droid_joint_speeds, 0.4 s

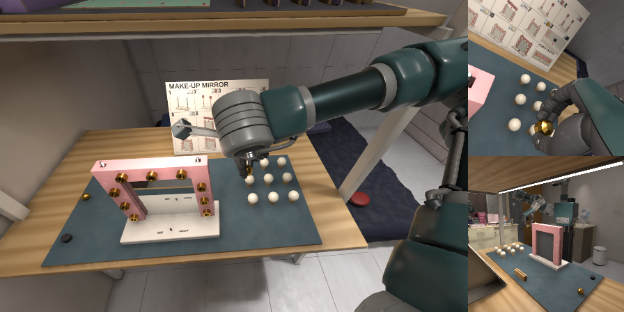R joints 128 47 -113 137 -101 93 -68, 414 -143 245, -5 -5 -100, 88 -47 -2, 17, tips 15 31 124, 23 61 125, 6 64 125, -10 41 57, -21 41 51. Torso joints 648. Base. Head -17 45. Camera 131 -27 592, 68 -21 -71, -29 -96 0

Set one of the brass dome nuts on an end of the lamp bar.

[-0.04, 0.18, 0.40, -0.18, 0.11, -0.66, -1.53, 0.98, 0.000, 0.000, 0.000, 0.000, 0.000, 0.000, 0.000, 0.000, 0.000, 0.001, 0.004, -0.002, -0.002, 0.004, -0.001, 0.005, 0.000, 0.000, 0.000, 0.00, 0.00]
